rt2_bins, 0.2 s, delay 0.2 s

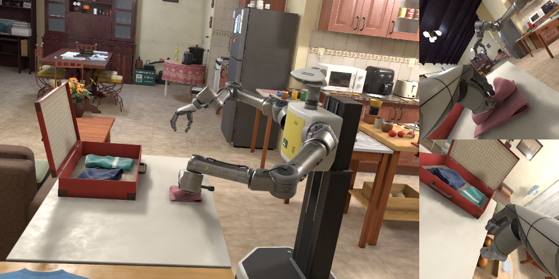R 630 -285 183, 7 -1 -100, 99 -9 7, 43, tips 14 21 134, 25 80 136, 7 80 136, -11 81 131. L 652 179 47, -1 -52 -85, 2 85 -52, 7, tips 17 -40 134, 25 -63 135, 6 -63 136, -11 -61 131. Base. Camera 942 1751 762, -22 -93 -29, -97 19 11

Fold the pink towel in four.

0 128 128 128 128 128 128 148 128 128 128 128 128 128 128 128 128 128 128 128 128 128 129 129 127 128 210 128 128 128 128 127 128 128 127 128 128 127 128 128 128 128
